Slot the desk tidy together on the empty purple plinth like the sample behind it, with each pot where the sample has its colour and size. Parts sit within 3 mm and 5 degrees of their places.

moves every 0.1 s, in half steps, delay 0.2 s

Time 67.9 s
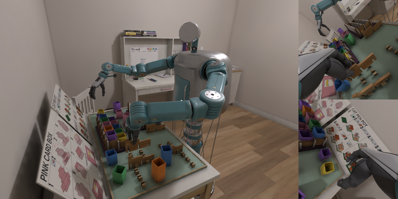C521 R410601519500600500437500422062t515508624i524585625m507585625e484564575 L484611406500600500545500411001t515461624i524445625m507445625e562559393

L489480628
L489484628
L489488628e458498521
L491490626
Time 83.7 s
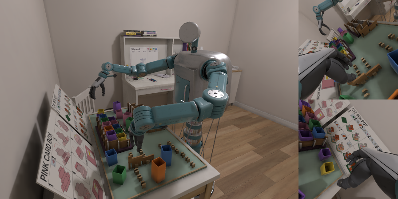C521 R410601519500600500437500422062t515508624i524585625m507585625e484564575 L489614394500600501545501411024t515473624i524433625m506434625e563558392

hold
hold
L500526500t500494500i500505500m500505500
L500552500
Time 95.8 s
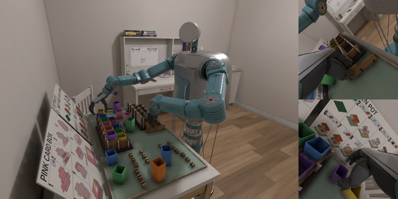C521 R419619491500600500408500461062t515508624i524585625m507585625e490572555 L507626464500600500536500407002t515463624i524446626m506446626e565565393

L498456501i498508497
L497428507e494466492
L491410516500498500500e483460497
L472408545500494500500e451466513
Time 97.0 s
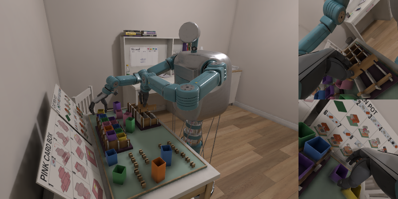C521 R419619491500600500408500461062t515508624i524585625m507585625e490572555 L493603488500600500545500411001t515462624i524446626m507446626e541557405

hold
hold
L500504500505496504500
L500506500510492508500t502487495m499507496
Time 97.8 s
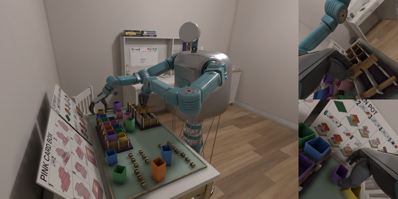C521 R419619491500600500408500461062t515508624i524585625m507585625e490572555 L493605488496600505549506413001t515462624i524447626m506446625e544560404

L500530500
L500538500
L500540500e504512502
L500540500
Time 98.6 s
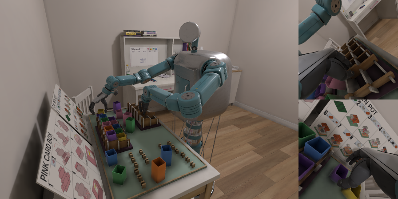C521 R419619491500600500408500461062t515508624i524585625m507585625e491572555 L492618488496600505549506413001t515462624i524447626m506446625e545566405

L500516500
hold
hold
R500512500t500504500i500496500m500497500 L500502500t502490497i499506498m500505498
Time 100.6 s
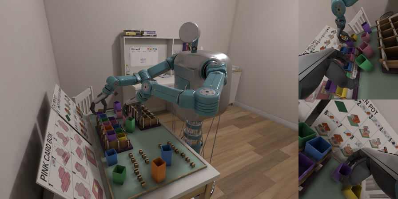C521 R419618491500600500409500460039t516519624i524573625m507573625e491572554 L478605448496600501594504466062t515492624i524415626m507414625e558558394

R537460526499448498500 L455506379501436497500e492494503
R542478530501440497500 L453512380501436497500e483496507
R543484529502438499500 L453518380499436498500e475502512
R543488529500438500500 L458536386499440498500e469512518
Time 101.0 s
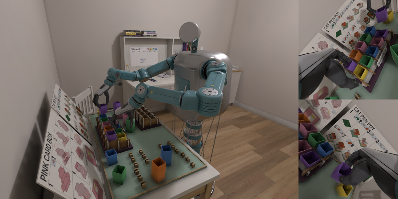C521 R425606495500600500424500435039t515518624i524573625m507573625e488572564 L468606422498600501599502513063t515492624i524414626m507414625e560557393

R543488529499438498500 L463546402499448498500
R542490530501438497500 L476552439499466498500
R543494529501438497500 L488550472498484501500
R543494529499438498500 L494532492498496501500
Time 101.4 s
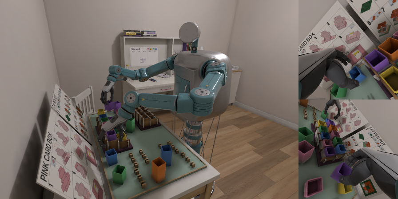C521 R434603501499600500459500409039t515518624i524573625m507573625e488573575 L460613400500600501586500551063t515492625i524414626m507414625e554559397

R543494529499440498500
R542494530502440499500
R543494529502438499500
R542494527502438499500
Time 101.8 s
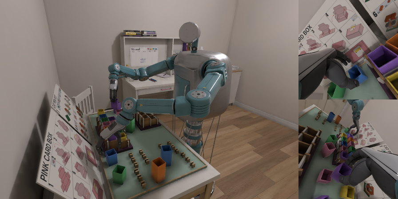C521 R443601507500600500502500400039t515518624i524573625m507573625e488573579 L459618398500600500584500554063t515492625i524414626m507414625e552561399

R541494528501440497500
R542496530501440497500
R543496529500438500500
R542496527500438500500e496486501
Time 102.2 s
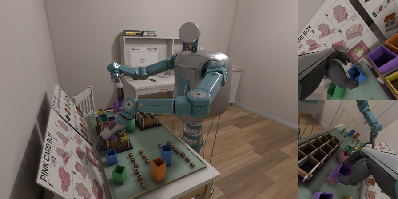C521 R452600513500600500545500411039t515518624i524573625m507573625e487571580 L459619398500600500584500554063t515492624i524414626m507414625e552561399

R542496527502440499500e491474508
R542496530502440499500e490464514
R542496530502440499500e488462515
R543496529500440500500e488460515
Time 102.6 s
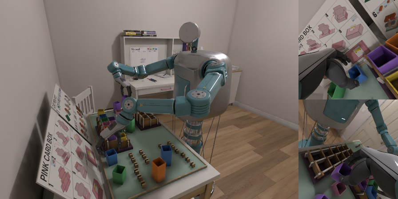C521 R461599519500600500579500439039t515518624i524573625m507573625e486568580 L459619398500600500584500554063t515492625i524414626m507414625e552561399

R543500529502440499500e490460514
R541500528502440499500e492458510
R541500528501440497500e492456510 L502500499
R542502527499440498500e493456507
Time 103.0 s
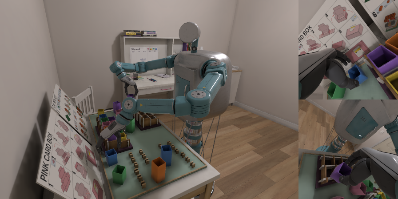C521 R470599525499600500598501479039t515518624i524573625m507573625e484560584 L459618398500600500584500554063t515492625i524414626m507414625e552561399

R542506527500440500500e496456508
R541510528500442500500e496458505
R537516526502448499500e497464502
R526524517502464499500e498478497
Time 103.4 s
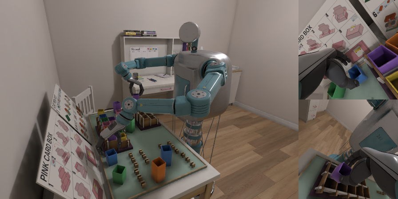C521 R479599531499600500597501523039t515518624i524573625m507573625e482551586 L459618398500600500584500554063t515492625i524414626m507414625e552561399

R513528508500480500500e499496496
R505520504500492500500e499504496
hold
hold
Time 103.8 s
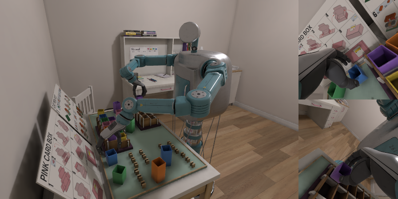C521 R483604535500600500589500545039t515518624i524573625m507573625e482546586 L459618398500600500584500554063t515492625i524414626m507414625e552561399

hold
hold
R500500500499500498500
R503502501
R503510501
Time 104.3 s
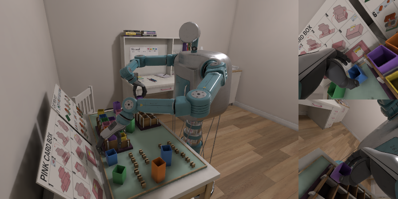C521 R484605535500600500589500545039t515518624i524573625m507573625e482546586 L459618398500600500584500554063t515492625i524414626m507414625e552561399

R503520501
R500532500
R500538500
R500538500
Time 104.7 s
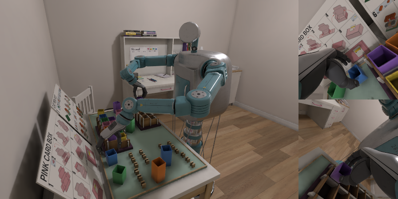C521 R484608535501600500589500545039t515518624i524573625m507573625e482548586 L459618398500600500584500554063t515492625i524414626m507414625e552561399

R500538500
R500534500
R500528500
R500514500
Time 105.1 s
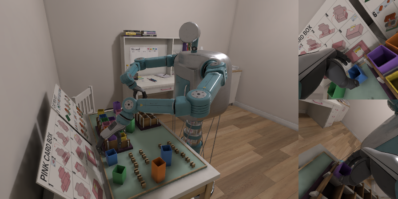C521 R484616535501600500589499545039t515518624i524573625m507573625e482552585 L459619398500600500584500554063t515492625i524414626m507414625e552561399

R500504500
hold
hold
Rt500504500i500498500m500498500 L500512500t500494500i500503500m500505500
R500498500t500499500i500499500m500499500 L500524500
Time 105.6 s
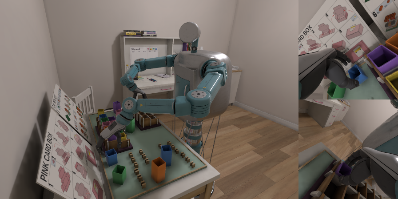C521 R484619535501600500589500545039t515518624i524573625m507573625e483554585 L459619398500600500584500554063t515492624i524414626m507414625e552561399

Ri500501500m500501500 L501526502t500494500i500503500m500505500
R500496500t500499500i500502500m500502500 L500520500t500496500i500504500m500505500
R500484500t500499500i500503500m500503500 L500510500t500496500i500504500m500505500
R497472499500502500500t500497500i500503500m500503500e498480504 L500502500500502500500i500505500m500505500
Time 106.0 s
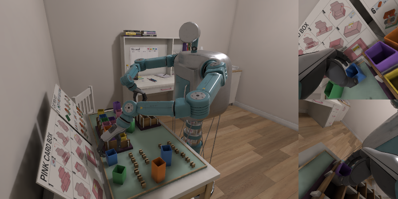C521 R484618535501600500589500545042t515516625i524574625m507574626e483554585 L459623398500600500584500554052t515486625i524418626m507420626e552563399

R488470496500518500500t500492500i500509500m500509500e498478508 Lt500496500i500506500m500506500
R474474491500536500500t500492500i500509500m500509500 Lt500496500i500506500m500506500
R464482486500550500500i500507500 L498500501t500500499i500507500m500502500
R458488485500558500500t500498500 Lt500501500i500507500m500500499
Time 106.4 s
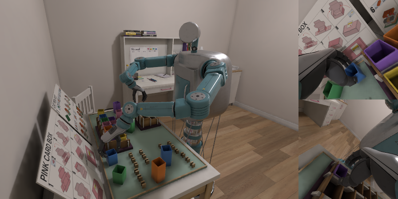C521 R482613534500600500593500537054t515511625i524581626m507581626e482551585 L459623398500600500585500553042t515482625i524424626m507426626e552564399

R457492486500562500500 Lt500496499i499502499m500503499
R456494484500562500500e502498511 L500496500t501490499i499502499m500504499
R456496484500562500500e503496512 L500480500t501488499m500505499
R456498484500562500500e503498515 L501458502t501490499i500503499
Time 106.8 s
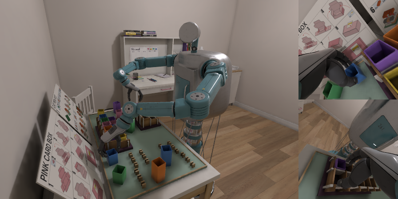C521 R474611531501600500600499496062t515508625i524585626m507585626e483551587 L459623398500600500585500553041t515484624i524428626m507428625e552564399

R457498486498562501500 L503426508
R456498484498562501500 L507404517t500492499i500504499
R456498484500562500500 L514396546e504456488
R458500485500562500500 L524408575e500460493
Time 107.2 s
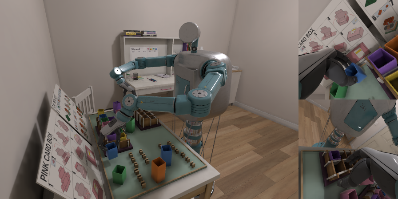C521 R464610527501600500588499452062t515508625i524585626m507585626e483551590 L459612399500600500585500553039t515482624i524427625m507428625e552560398

R457500483501562502500 L531430597500502500500
R456500484499562503500 L535452614502504499500
R456500484498562501500 L538470621501504497500
R456500484498562501500e502490518 L538482624501504497500
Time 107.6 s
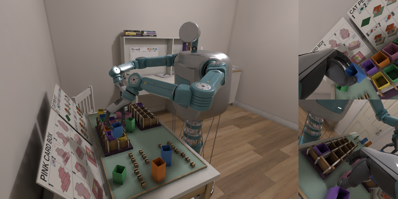C521 R455610524500600500558500418062t515508625i524585626m507585626e484551593 L465595415499600500585501553039t515482624i524427625m507428625e553553396

R456500484500562500500e502486513 L539492626e460500527
R457500483500564500500e502486511 L539498626502502499500e454500536
R457500483500564500500e502484506 L539500626500504500500e448504545
R458502485500562500500e498480501 L539504626e443510555
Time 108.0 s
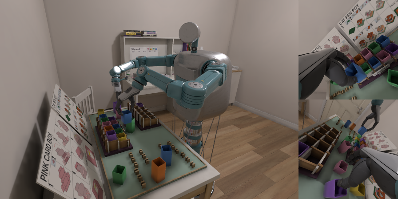C521 R445610521500600500516500401062t515508625i524585626m507585626e484550596 L473591441500600500586500551039t515482624i524427625m507428625e546553400

R456502484498562501500e496478493 L540506625502504499500e440502565
R457502483498562501500e496472486 L539504626502504499500e438472568
R457502483500562500500 L540504625e435444580
R456504484500564500500 L539508623499504498500e439428589
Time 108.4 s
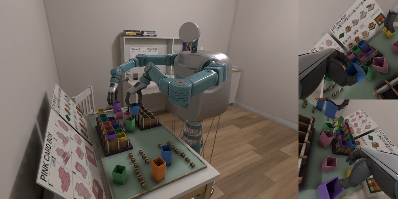C521 R436610517500600500470500405062t515508625i524585626m507585626e484546596 L481592468499600500588500548039t515482624i524427625m507428625e535554411

R456506484500564500500 L539514623e445434602
R456506484500564500500 L538520621502502499500e454448611
R456508484500564500500 L536532611502502499500e465480605
R456510484501564502500 L530540595e476526593
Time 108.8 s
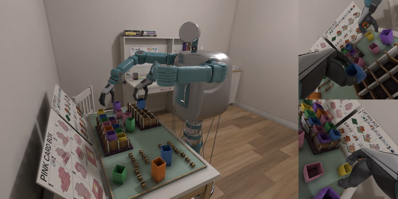C521 R427611514501600500431500427062t515508625i524585626m507585626e482539589 L490594494500600499589500546039t515482624i524427625m507428625e522541430

R458514485501560502500 L521544563500502500500e489556558
R463520484499554503500 L511542531e498562526
R472526487498542501500 L503526508e501538504
R483530492500526500500
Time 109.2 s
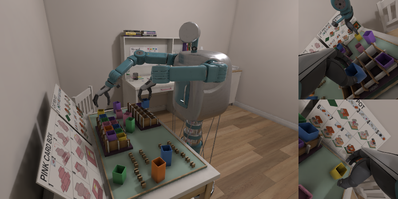C521 R418614511500600500407500463062t515508625i524585626m507585626e481538576 L495602511500600499589500545039t515482624i524427625m507428625e516544450

R492518498500512500500 L498500501
hold
R500500500
hold
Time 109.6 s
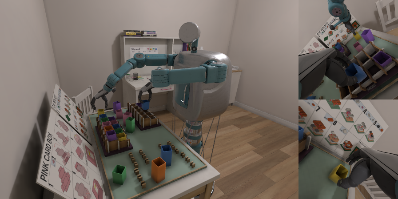C521 R415618509500600500402500479062t515508625i524585626m507585626e481543568 L495605511500600500589500545039t515482624i524427625m507428625e516548451

hold
L497502499496502498500
L496502501492504496500
hold
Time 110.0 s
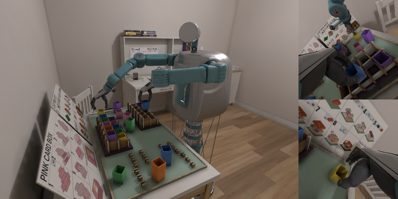C521 R415619509500600500402500479062t515508625i524585626m507585626e481543568 L495605511500600499589500545039t515482624i524427625m507428625e516548451

L500502500497502499500
L499510498
L500520500e503526501
L500530500e506544501
